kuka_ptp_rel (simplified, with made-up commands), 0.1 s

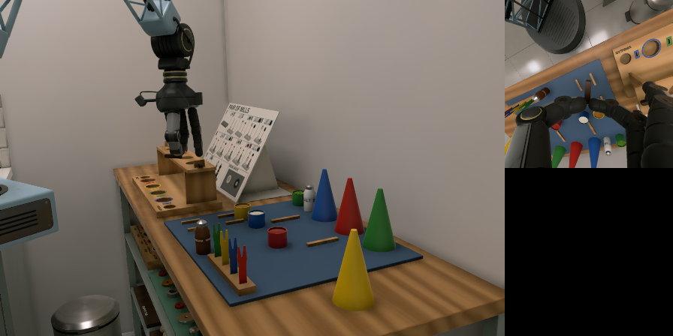R joints 38 19 39 122 -20 49 -18, 556 -51 192, -7 -6 -100, 84 54 -9, 2, tips 0 -16 159, 30 100 174, 0 9 161, -30 95 176. Torso joints 525. Base. Camera -261 -901 411, 78 59 -22, 60 -80 -4

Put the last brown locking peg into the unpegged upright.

PTP_REL {A1 -3.71, A2 1.54, A3 -0.96, A4 -2.55, A5 0.27, A6 1.37, A7 6.26}
GRIP(0.0)
SET_index({index_x 0.0, index_y -1.7, index_z 0.7})
